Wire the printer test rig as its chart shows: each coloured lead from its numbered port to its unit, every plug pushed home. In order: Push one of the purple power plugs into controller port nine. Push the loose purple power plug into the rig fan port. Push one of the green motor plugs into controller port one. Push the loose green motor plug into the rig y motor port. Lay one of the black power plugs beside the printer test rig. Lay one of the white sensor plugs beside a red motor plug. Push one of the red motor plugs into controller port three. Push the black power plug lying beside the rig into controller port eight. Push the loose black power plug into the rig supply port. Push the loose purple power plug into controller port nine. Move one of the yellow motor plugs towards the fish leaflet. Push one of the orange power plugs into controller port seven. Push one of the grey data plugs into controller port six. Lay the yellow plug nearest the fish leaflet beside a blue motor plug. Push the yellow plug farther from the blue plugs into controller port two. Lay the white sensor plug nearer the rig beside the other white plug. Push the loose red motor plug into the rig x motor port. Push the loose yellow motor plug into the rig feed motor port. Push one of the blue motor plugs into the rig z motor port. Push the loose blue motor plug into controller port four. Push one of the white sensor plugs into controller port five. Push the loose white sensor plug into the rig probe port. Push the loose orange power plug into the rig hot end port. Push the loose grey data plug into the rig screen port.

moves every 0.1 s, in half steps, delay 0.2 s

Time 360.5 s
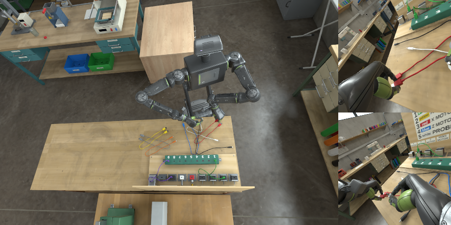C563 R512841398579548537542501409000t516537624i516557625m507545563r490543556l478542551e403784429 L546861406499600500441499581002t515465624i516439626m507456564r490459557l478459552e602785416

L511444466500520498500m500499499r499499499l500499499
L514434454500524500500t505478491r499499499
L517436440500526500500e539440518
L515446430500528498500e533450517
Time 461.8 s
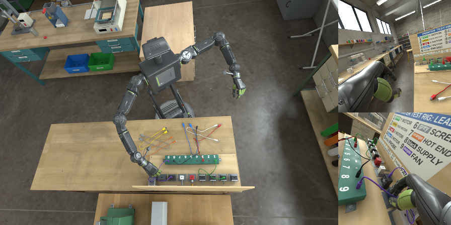C563 R426849301525596491571475434005t515538625i524559625m506557626r490540566l478539559e363788384 L580816431481579441456547577013t515473624i515434625m507457574r490460566l478461559e557778550

Ri500495500m500494500
Rt500505499i500495500m500494499
Ri500494499
Rt500507498i499498499
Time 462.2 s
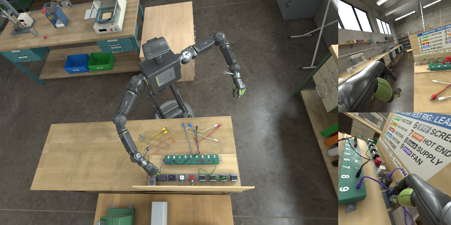C563 R426849301525596491571475434000t515542626i524553626m506551627r490540566l478539559e363788384 L580816431481579441456547577013t515473624i515434625m507457574r490460566l478461559e557778550

Rt501512496i499496498m500495497r500500499l501500499
Rt501517495i498495498m499493496r500500497l501500497
Rt502518494m499493496
Rr500500497l501500497
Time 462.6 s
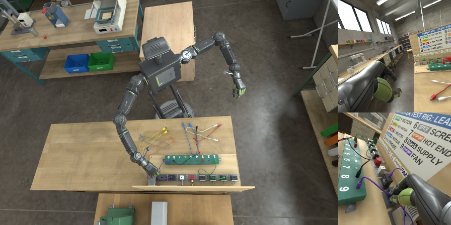C563 R426849301525596491571475434000t515543626i524549625m507549626r490540565l479539559e363788384 L580816431481579441456547577013t515473624i515434625m507457574r490460566l478461559e557778550

Ri499496498r500500497l501501497
hold
R497496505r500500497l500500498
R494492511r500500497l500500498
R490490520l500500498
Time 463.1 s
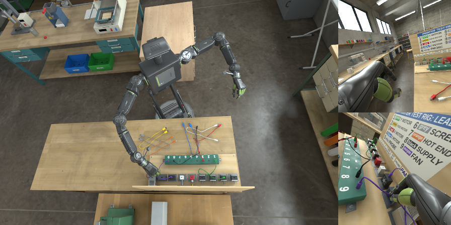C563 R426849301525596491571475434000t515543625i524549625m506549626r490540561l479540554e363788384 L580816431481579441456547577013t515473624i515434625m507457574r490460566l478461559e557778550

R486492528r500501498l500501498
R480498537
R479506543r500501499l500501499
R478512547r499501499l500501499e463488519
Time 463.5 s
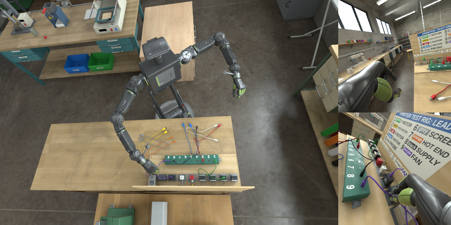C563 R424848305525596490571475434000t515543625i524549625m506549626r490540558l479540552e358786386 L580816431481579441456547577013t515473624i515434625m507457574r490460566l478461559e557778550

R482516545
R486520546r499501499
R492524547r500501499
R495524546r500502499
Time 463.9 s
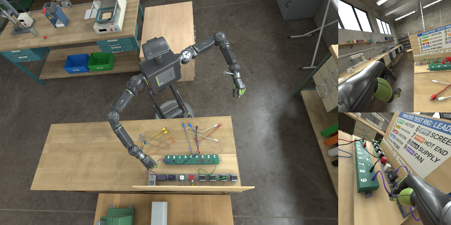C563 R420852316525596490571475434000t515543625i524549625m506549626r490542557l478541551e348784391 L580816432481579441456547577013t515473624i515434625m507457574r490460566l478461559e557778550

R497526546
R495522542
R497516534
R497510522
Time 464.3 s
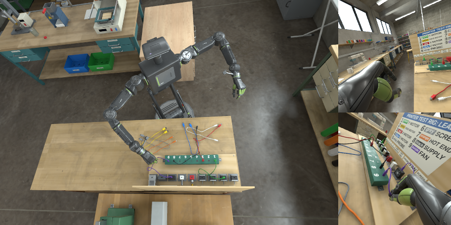C563 R419857324525596490571475434000t515543625i524549625m506549626r490543556l478541551e345784394 L580816432481579441456547577013t515473624i515434625m507457574r490460566l478461559e557778550

R500504510
hold
hold
hold
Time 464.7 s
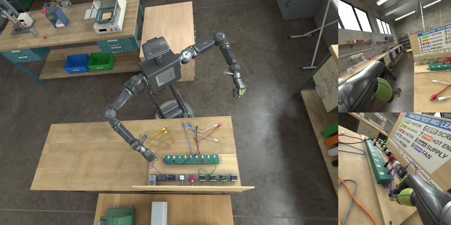C563 R419859328525596491571475434000t515543625i524549625m506549626r490543556l478541551e343784395 L580816432481579441456547577013t515473624i515434625m507457574r490460566l478461559e557778550

Rt501513496i499499499m499495497r500500501l500500501 L490504498502496498500t500498500i500501500
Rt500499499i500507501m500506499r500499502l501498502 L481506494504494499500t501493499i501506499m500500498r500500498l501500499
Rt500484500i501518501m501518500r500499505l501498505 L473508492506492499500t500498500i500501500m500499500r500500499l501500500
R500496502t501480499i501521500m500521500r500498505l501498507 L473506490504492499500t501494499i501506499m500500499r500500498l501500499
R500496502t501480499i500518498m500516500l500499506 L472508488504492499500t500499500i500500501m500500501r500500501l500500501
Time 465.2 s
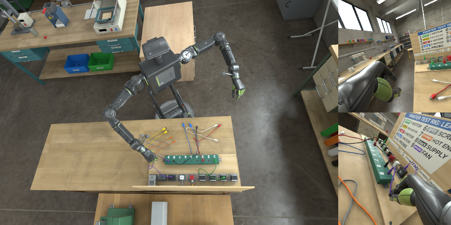C563 R419859328525596491571475434000t515543625i523550625m506550625r490543557l478541552e343784395 L578817431483580442455546577009t515470624i515435625m507457574r490460566l478461559e557778550

Rt500490499i500509499r500500502 L470510488506490501500t500494499i500505499m500500499r500500499l500499499
Rr500500502 L468512487506488501500t499504501i499497501m500500501r500500501l500500501
Rr500500502l500500501 L468512487506488499500
Rr500500502 L468512487507488497500
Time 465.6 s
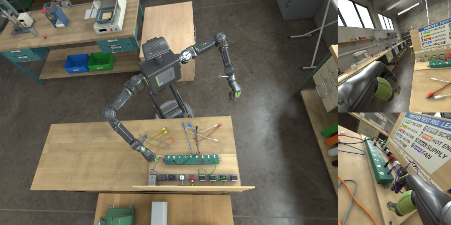C563 R419859328525596491571475434034t515522624i524571625m506571625r490541562l479539559e343783395 L572820428487583445449542575002t515465623i516439625m507457573r490460565l479461559e559779547

R498494502r500500502 L455518480509486498500
R497486504 L435528470513478499500
R495472503r500499501 L420534463516472501500
R491456504r500499501 L414536460518472502500
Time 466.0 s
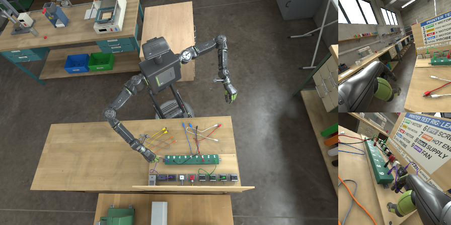C563 R419859328525596491571475434035t515522624i524572625m506572625r490541565l478539559e343783395 L563824424494586449442538572009t515470624i515436626m507457574r490460566l479461560e562784540

R486436507501504494500 L412538459520472500500
R483420513504508482500 L412538461520472500500e500568353
R483410521506512473500 L414538464520472502500e484560350
R488406528505514468500 L416538462520472504500e466556348
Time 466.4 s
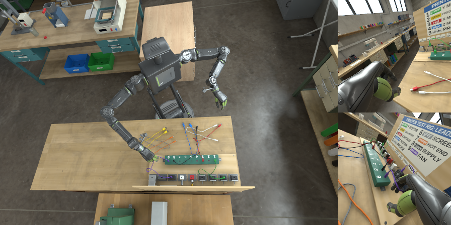C563 R417848329528596491569473433035t515522624i524572625m506572625r490540566l478539559e337779401 L545833415502592461428529563009t515470624i515436626m507457574r490460566l479461560e565799514

R493406531503512468500 L414540462522472504500e449552351
R495406532501512467500 L416538462522472504500e435544360
R494412529500510469500i499496499 L416536462521472506500e426538374
R496426528499508475500 L416540462521472506500e420528385
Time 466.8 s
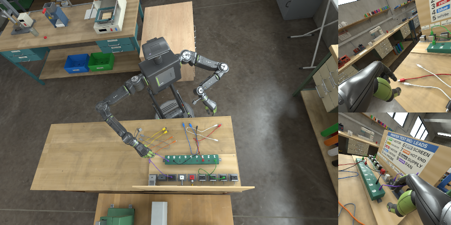C563 R415832333545589490557463427036t515522624i524574626m506572625r490540566l478539559e329779409 L530840408506596473417519552009t515470624i515436626m507457574r490460566l479461560e559807490

R498440518498506481500i500494499 L418540463519474508500e425492390
R497458514 L419540467518474510500e433466400
Ri501500500 L438544475516476510500e442470425
Ri500501500 L465550482513480507500e456486454
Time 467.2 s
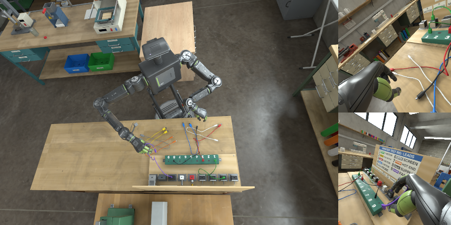C563 R414816338560579486544453423034t515522624i524570625m507572625r490540566l478539559e323781418 L509850399504600491406507533009t515470624i515436626m507457574r490460566l479461560e539810459

R506500501 L489540492507488506500e478496479
L500518498
hold
L499496504500500500500
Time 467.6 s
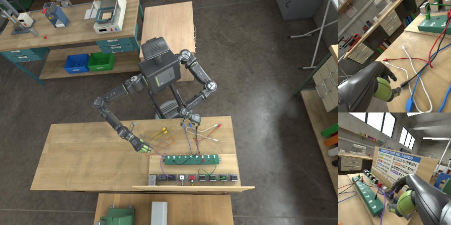C563 R415816338560579487544453423034t515522624i524571625m507572625r490540566l478539559e324780418 L502859396501600500402501522009t515470624i515436626m507457574r490460566l479461560e533808454

hold
hold
L502498502
hold
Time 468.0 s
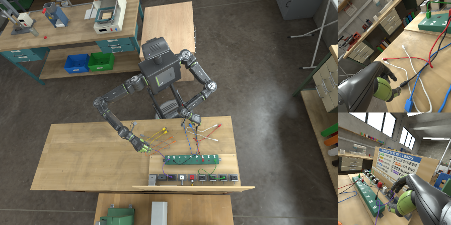C563 R415816338560579487544453423034t515522624i524571625m507572625r490540566l478539559e324781418 L502859396500600500402500521009t515470624i515436626m507457574r490460566l479461560e533808453

R505496505
R507496506
hold
hold
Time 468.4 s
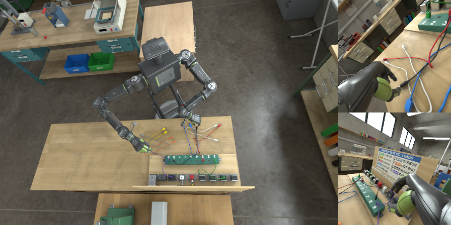C563 R415816338560579487544453423034t515522624i524571625m507572625r490540566l478539559e324781418 L502859396500600500402500522009t515470624i515436626m507457574r490460566l479461560e533808453

hold
L508518500e500496498
L513536499e502492498
L513540499500498502500
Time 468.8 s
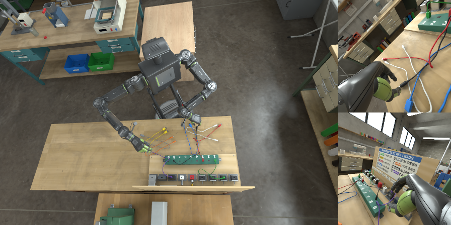C563 R415816338560579487544453423034t515522624i524571625m507572625r490540566l478539559e324780417 L502860396500600500402500522009t515470624i515436626m507457574r490460566l479461560e533808453

L506532501
L501526504
L502518502
L500510502500500500500
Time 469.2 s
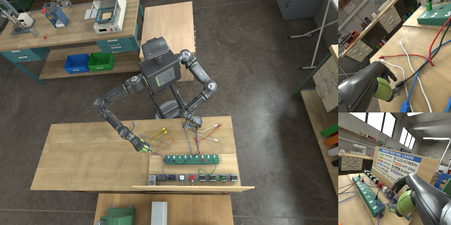C563 R415816338560579487544453423034t515522624i524571625m507572625r490540566l478539559e324780417 L504868395500600500402499521009t515470624i515436626m507457574r490460566l479461560e534808454

Lt501500500
hold
Lt501501500
Lt501495500i501505500
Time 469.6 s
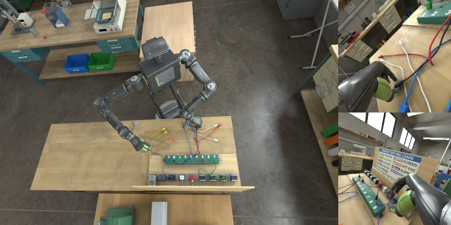C563 R415816338560579487544453423034t515522624i524571625m507572625r490540566l478539559e324780417 L504869395500600500402500520009t514470624i515436625m507457574r490460566l479461560e533809454

L499504504
L499502504i501505500
Lt501495500i501507500
L497502504t500496500i501507500
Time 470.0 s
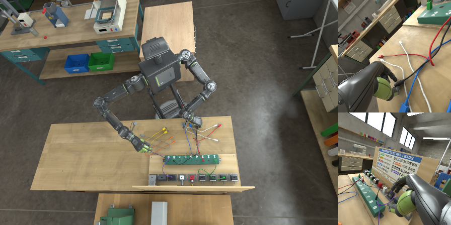C563 R416816338560579487544453423034t515522624i524571625m507572625r490540566l478539559e324780417 L504869395500600500402500520004t515466624i515438626m507457574r490460566l479461560e533809454

Lt500496500i501508499
Lt500499500
Lt501494498i502510497m500500499r500500499l500500499
Lt501488496i502515495m500500497r500500497l501500497
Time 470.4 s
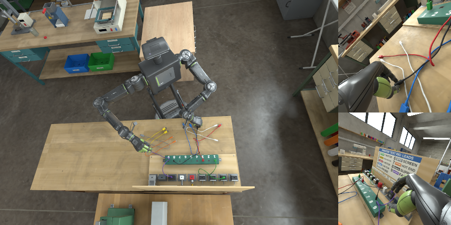C563 R415816338560579487544453423034t515522624i524571625m507572625r490540566l478539559e324780417 L504869395500600500402500520000t515464625i516441627m507457574r490460566l479461560e533809454

Lt502484494i503517493
Lm500500497r500500497l501499497
L499498504i503517494m500500497r500500497l501499497
L499492504m500500497
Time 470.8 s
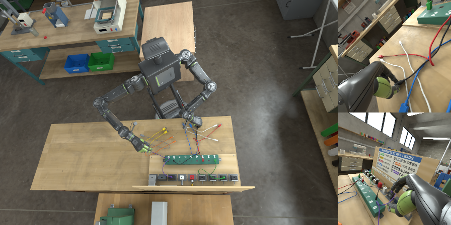C563 R415816338560579487544453423034t515522624i524571625m507572625r490540566l478539559e324780417 L504869395500600500402500520000t515463624i516443626m507457571r490460563l479461556e533809454

L499482504m500500497r500500497l500500498
L499472504
L500464502m500500497r500499497l500500498e506476493
L502462502e506466489
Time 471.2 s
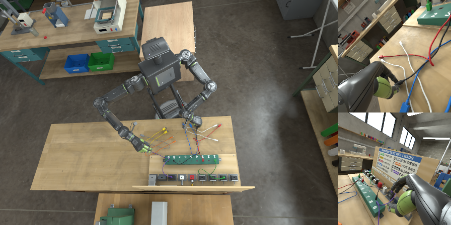C563 R415816338560579487544453423034t515522624i524571625m507572625r490540566l478539559e324780417 L504867395500600500402500521000t515463624i516443626m507456568r490460560l479460554e534809454

L502474502m500500497r500499498l500499498e504476493
hold
Lm500499498r500499498l500499499
hold
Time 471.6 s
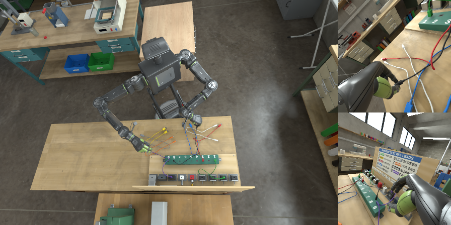C563 R415816338560579487544453423034t515522624i524571625m507572625r490540566l478539559e324780417 L504861395500600500402500521000t515463624i516443626m507456564r490459557l478459551e535804453

hold
Lm500499499r499499499l500499500
L503498505
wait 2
L502498502
hold
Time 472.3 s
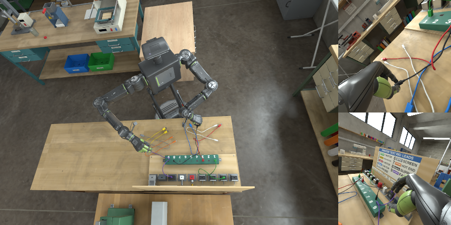C563 R415816338560579487544453423034t515522624i524571625m507572625r490540566l478539559e324780417 L504861395500600500402500521000t515463624i516443626m507454563r490457556l478458551e535804453

hold
R514500509501502504500t500505500i500496500m500496500 L498484502494500499500e503486496
R529504516504506509500 L495468503488502498500e509472496
R537506520506508511500i500496500m500496500 L492464500486504497500e506470493
R541508521508512518500t500504500 L475476493480504498500e494482489
R545508520512516523500t500501500i500500501m499500500 L454486484472506496500
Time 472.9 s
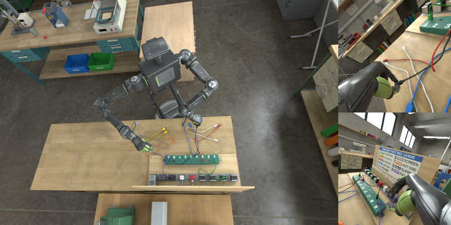C563 R418817339557581487544456422028t515525624i524568625m506569625r490540566l478539559e325780416 L504858395501600496402501521000t515463624i516443626m507454563r490457556l478458551e536801453

R546508516513518525500t500505499i500497500m500498500r500500499l501501499 L443492478468508495500
R546508516515520528500t500499500i500499500m500499500r500501500l501500500 L441494478466508495500
R549508518515520528500i500500499r500500501e556476438 L441496478466510495500
R549510520517518528500r500500501e564470436 L441498478466510497500e464526486
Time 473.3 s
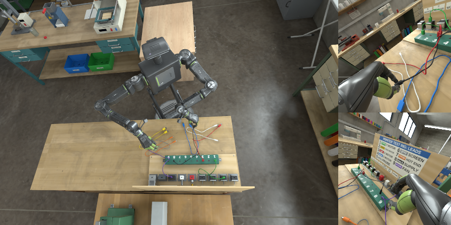C563 R428820343540591489540472413021t515529624i524565626m506566625r490540566l479539559e332777405 L494854390503597475404510525000t515463624i516443626m507454563r490457556l478458551e531801449

R549510520519516528500i500501500e574468438 L441498478466510497500e462524486
R549512520519516528500e582470439 L443498478466512497500
R549510518519514528500 L441498478466514497500
R547512518521512529500 L442500476468514497500e459526491
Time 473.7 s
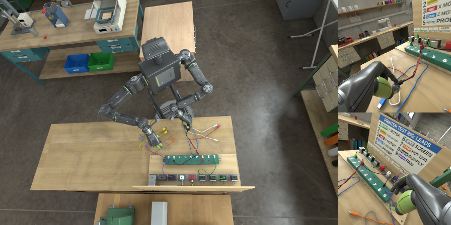C563 R437823347520598497532491406024t515527624i524566625m506566625r490540566l479539560e348771392 L481854384503587451406519528000t515463624i516443626m507454563r490457556l478458551e523805445

R547512518521512529500 L442498476468514497500e459542500
R549512518521512527500 L446498476468514497500e460552508
R549512518523510527500 L451500480472512498500e463548511
R547512518523510525500 L459498483478510499500e467538510
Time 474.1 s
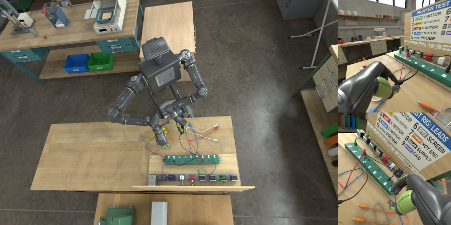C563 R445826350502600509524509403024t515527624i524566625m506566625r490540566l479539560e363766384 L470853378499575434409527532000t515463624i516443626m507454563r490457556l478458551e517810444

R547514518525508526500 L475498493t503485495e480524506
R548514516525508526500
R546520516526506524500
R540526514528506522500 L502498502498500500500
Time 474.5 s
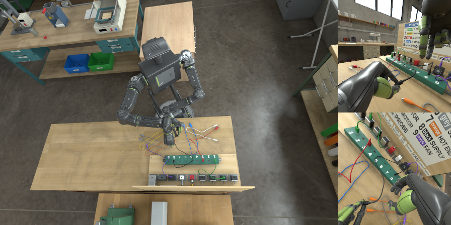C563 R455829354484595528513530405024t515527624i524566625m506566625r490540566l479539560e384764379 L461853373495564424412533533000t515463624i516443626m507454563r490457556l478458551e510818446

R526536512528504520500
R512544511528502520500
R503546517531502519500
R499542524529502516500
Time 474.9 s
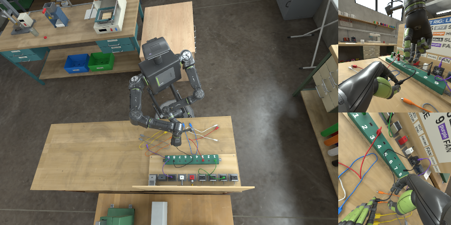C563 R463836358469581550501553415024t515527624i524566625m506566625r490540566l479539560e407771379 L461853373495564423412533533000t516463624i516443626m507454563r490457556l478458551e510818446

R498534528518500510500
R496526528
R496514518
hold
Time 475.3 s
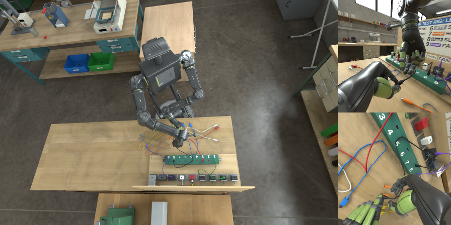C563 R462844363462567563494567426024t515527624i524566625m506566625r490540566l479539560e412777380 L461853373495564423412533533000t516463624i516443626m507454563r490457556l478458551e510818446

hold
hold
R501498504
hold
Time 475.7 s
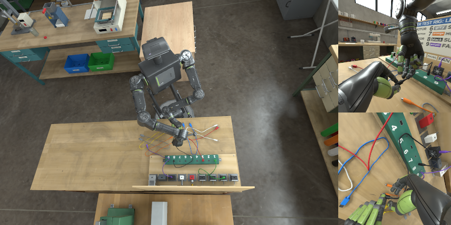C563 R462845364462568563494566425024t515527624i524566625m506566625r490540566l479539560e412778380 L461853373495564423412533533000t516463624i516443626m507454563r490457556l478458551e510818446

R501500506500500502500
R502508511499498504500
R503516515501496506500
R503516517501496506500e520506504
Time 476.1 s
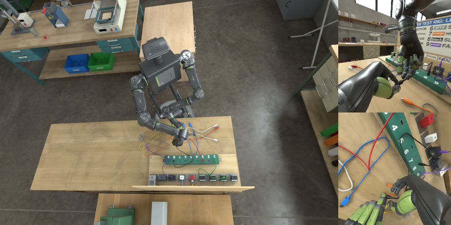C563 R462846365461567563494566425024t515527624i524566625m506566625r490540566l479539560e412778380 L461853373495564423412533533000t516463624i516443626m507454563r490457556l478458551e510818446

R501514516499496506500
R499510514
R498508512
hold
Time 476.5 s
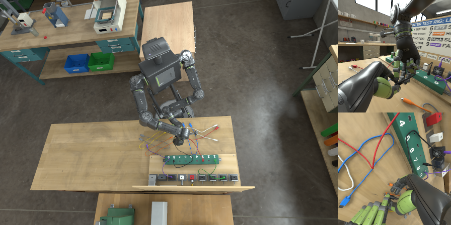C563 R462850368456566561493566425024t515527624i524566625m506566625r490540566l479539560e415779381 L461853373495564423412533533000t516463624i516443626m507454563r490457556l478458551e510818446

R501500504
hold
hold
L502496502
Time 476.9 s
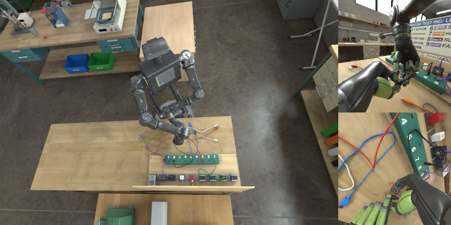C563 R462851368457566561493566425024t515527624i524566625m506566625r490540566l479539560e414780380 L461853373495564423412533533000t516463624i516443626m507454563r490457556l478458551e510818446

hold
R497498504t501501500
hold
R499498504
hold
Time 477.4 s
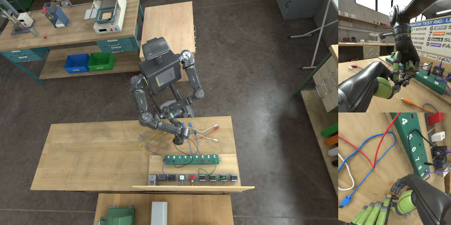C563 R462851368457566562493566425024t515527624i524566625m506566625r490540566l479539560e414780380 L461853373495564423412533533000t516463624i516443626m507454563r490457556l478458551e510818446

Rt501500500
Rt501505500i500496500m500496500
Rt500505500i500495500
Ri500495500m500496500
R499500504t500505500i500495500m500496500
Rt500505500i500495500m500496500
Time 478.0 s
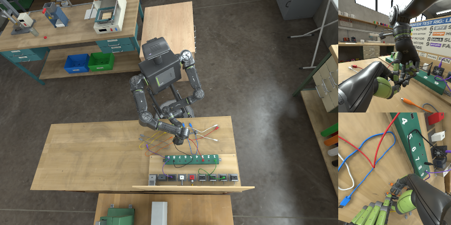C563 R462851368457566561493566425017t515531624i524562625m506563625r490540566l479539560e414780380 L461853373495564423412533533000t516463624i516443626m507454563r490457556l478458551e510818446

Rt501505500i500495500m500495500
Rt501505500i500495500m500495500
Rt501503500i500498500m500499500
Rt501508498i499496499m500497499r500500499
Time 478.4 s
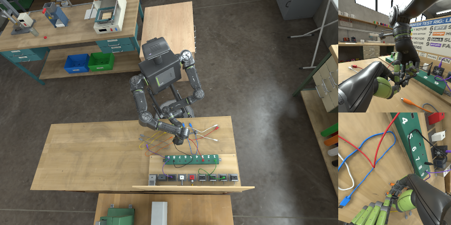C563 R461851368457566561493566425009t514534625i524557626m506558625r490540566l479539560e414780380 L461853373495564423412533533000t516464624i516443626m507454563r490457556l478458551e510818446

Rt502514496i498493498m500494498r500500497l500500498
Rt502515495i498492497m499493497l501500497
Rr500500497
Rt502515495r500500497l501500497
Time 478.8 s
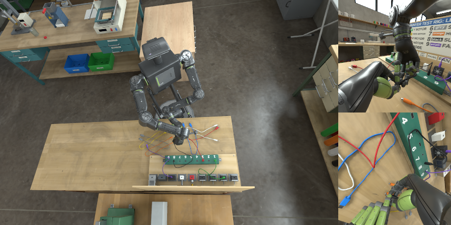C563 R461851368457566561493566425006t514535625i524556626m507557626r490540565l479539558e414780380 L461853373495564423412533533000t516464624i516443626m507454563r490457556l478458551e510818446

Rr500500497
hold
Rr500500497l500500498
hold
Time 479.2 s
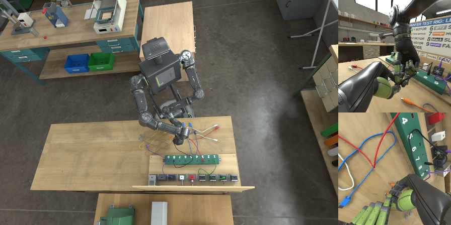C563 R461851368457566561493566425006t514536625i524556626m506557626r490540561l480539555e414780380 L461853373495564423412533533000t516464624i516443626m507454563r490457556l478458551e510818446

hold
Rr500501498l500501498
Rt502517495i499491497m500492497 L502498502t500491497i501509497
L504498503t500499500i500501500
Rt503517494i498491497r499501499l500501499 Lt500502500i500498500e502512509
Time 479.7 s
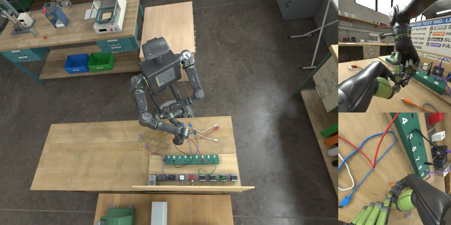C563 R461851368457566561493566425006t514536625i524556626m506557626r491540558l479539552e414780380 L461853373495564423412533533000t516464624i516443626m507454563r490457556l478458551e510818446

Rt502517494 Lt500504500i500496500
Rm500491496r499501499 L503498507t500508499i499490499m500500502r500501502l500501501e502516511
Rt502517494r500501499l500501500 L502492511t499510499i499490499m500501503r500501504l501502503e503518513
R502496502 L501484523t499506500i499494500m500502507r500502507l501502506e509518516
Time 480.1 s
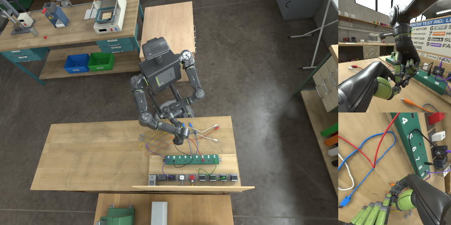C563 R461851368457566561493566425005t514536625i524556626m506557626r490541557l479541551e414780380 L461853373495564423412533533005t516468625i516440626m507454563r490457556l478458551e510820447

L505472536t500501500i500499500m500501504l500500504e514518519
R496488501498498502500 L521464547500502498500m500502505r500500503l500500502e533520529
R484474497495492503500 L545458556503508496500t500498500m499501504r500500502l500500502
R469454492491486504500 L572458558505512495500r500500502
